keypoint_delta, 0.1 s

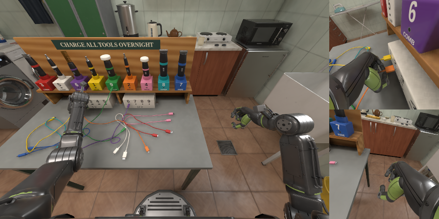R 338 442 345, -42 89 17, 28 -5 96, 17, tips 17 25 107, 17 69 107, 6 44 74, -10 40 66, -21 39 60. L -540 526 511, -6 91 42, 100 3 8, 0, tips 18 -34 106, 19 -55 106, 7 -44 71, -10 -40 63, -21 -40 57. Base. Head 0 46. Camera 556, 0 72 70, 100 0 0

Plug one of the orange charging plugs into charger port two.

R500500500499500496501500505t500500500i500500500m500500499r500500500l500500499 L500500503494500499503500500t502481488i504518489m500500498r500500499l500500498 B500500500 E499500
